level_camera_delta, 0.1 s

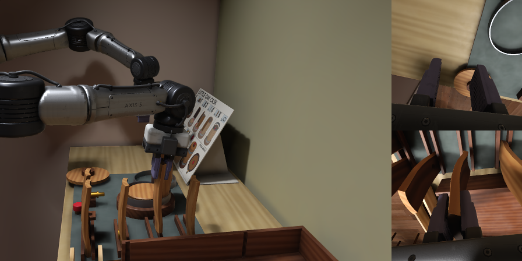R -62 344 870, -14 99 -4, 96 14 25, 13. L -164 338 1364, -3 99 13, 23 14 -96, 40. Base. Camera 548, 2 27 96, 100 -6 0

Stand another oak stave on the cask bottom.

R486476536500526499487 L500500500500500500500 B500500500
